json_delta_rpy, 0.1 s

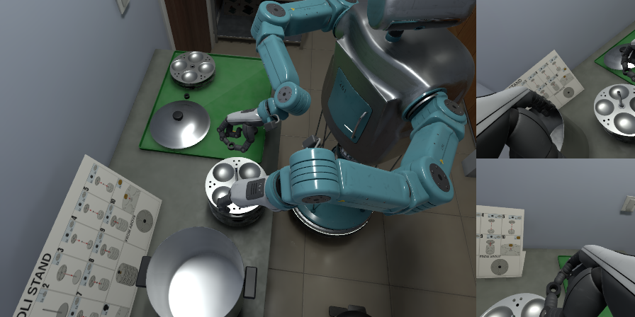R 577 70 241, 45 30 -84, 55 -84 0, 9, tips 18 30 107, 18 62 108, 7 45 62. L 604 301 368, -14 -3 -99, -88 45 11, 96, tips 15 12 123, 21 -106 124, 4 -106 125. Base. Camera 717 536 989, -17 -49 -86, -93 36 -2

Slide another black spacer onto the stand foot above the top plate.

{"right": {"position": {"x": 2.7, "y": 15.6, "z": -0.9}, "rotation": {"roll": 0.0, "pitch": 0.0, "yaw": 3.0}, "grip": 0.00}}
